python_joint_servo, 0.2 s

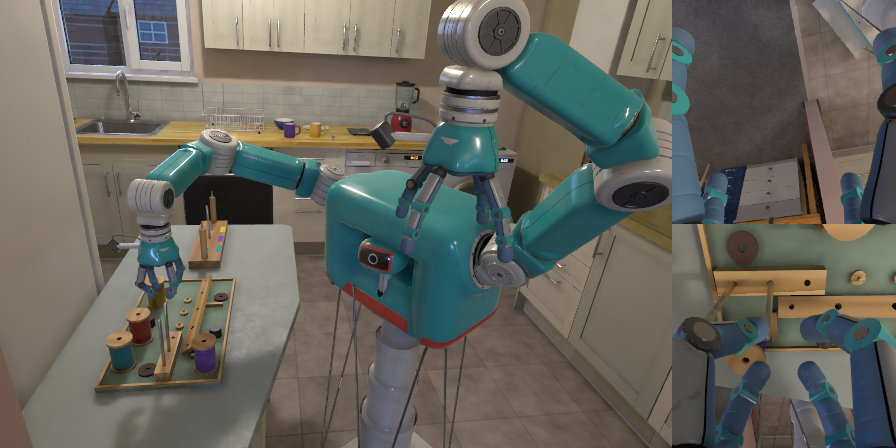R joints 103 55 -93 81 110 -83 -148, 535 -237 184, 0 1 -100, -98 -21 0, 32, tips 0 -23 123, 23 0 123, 0 23 123, -23 0 123. L joints 154 71 -117 75 -44 115 -60, 374 339 504, 0 0 -100, 0 -100 0, 126, tips 0 73 123, 73 0 123, 0 -73 123, -73 0 123. Torso joints 427. Base. Camera 783 601 703, -61 -69 -39, -76 64 5
right.servo_j([1.790, 0.954, -1.618, 1.416, 1.926, -1.447, -2.580])
right.gripper.move(0.032)
right.move_thumb(0.000, -0.023, 0.123)
right.move_index(0.023, 0.000, 0.123)
right.move_middle(0.000, 0.023, 0.123)
right.move_ring(-0.023, 0.000, 0.123)
left.servo_j([2.683, 1.246, -2.046, 1.314, -0.775, 2.015, -1.049])
left.gripper.move(0.126)
left.move_thumb(0.000, 0.073, 0.123)
left.move_index(0.073, 0.000, 0.123)
left.move_middle(0.000, -0.073, 0.123)
left.move_ring(-0.073, 0.000, 0.123)
torso.move(0.427)
base.move(0.000, 0.000, 0.000)

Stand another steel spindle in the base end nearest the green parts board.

right.servo_j([1.774, 0.920, -1.616, 1.404, 1.914, -1.430, -2.570])
right.gripper.move(0.033)
right.move_thumb(0.000, -0.022, 0.123)
right.move_index(0.022, 0.000, 0.123)
left.servo_j([2.683, 1.246, -2.047, 1.314, -0.776, 2.015, -1.050])
base.move(-0.002, 0.000, 0.001)
